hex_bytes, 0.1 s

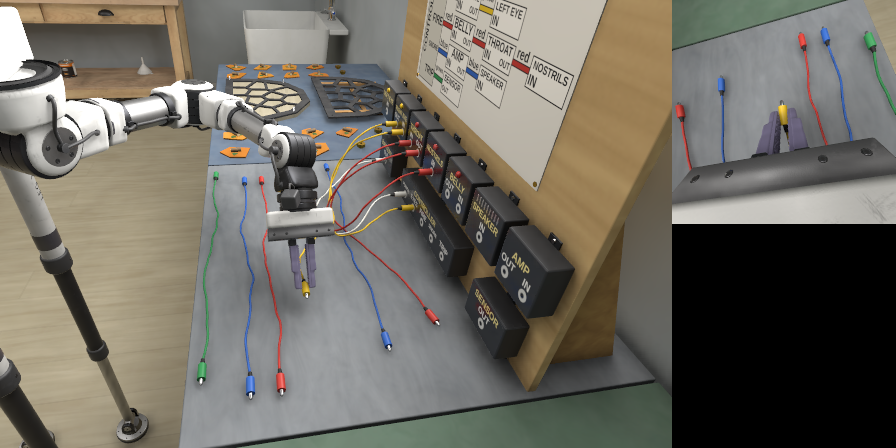R -29 516 551, 13 77 -63, -98 0 -20, 12. Base. Camera 574, 3 58 81, 100 -5 0

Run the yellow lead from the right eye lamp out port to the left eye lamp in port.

7907A27038817FF769FFF800800800
